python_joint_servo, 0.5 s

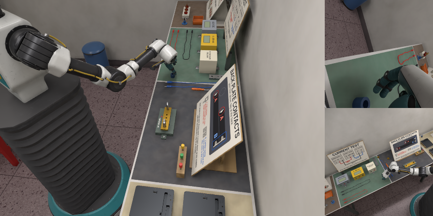R joints 39 7 61 31 -64 -76, 652 -238 48, 34 -20 -92, 49 87 0, 42, tips 15 18 124, 24 75 125, 7 75 125, -10 40 66, -21 39 59. Torso joints 394. Base. Camera -240 -932 877, 53 47 -71, 63 -78 -5
arm.servo_j([0.674, 0.115, 1.062, 0.546, -1.123, -1.321])
arm.gripper.move(0.042)
arm.move_thumb(0.015, 0.018, 0.124)
arm.move_index(0.024, 0.075, 0.125)
arm.move_middle(0.007, 0.075, 0.125)
arm.move_ring(-0.010, 0.040, 0.066)
arm.move_little(-0.021, 0.039, 0.059)
torso.move(0.394)
base.move(0.000, 0.000, 0.000)

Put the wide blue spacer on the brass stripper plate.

arm.servo_j([0.660, 0.109, 1.040, 0.545, -1.088, -1.338])
arm.move_index(0.024, 0.074, 0.125)
arm.move_middle(0.007, 0.076, 0.125)
arm.move_little(-0.021, 0.039, 0.060)
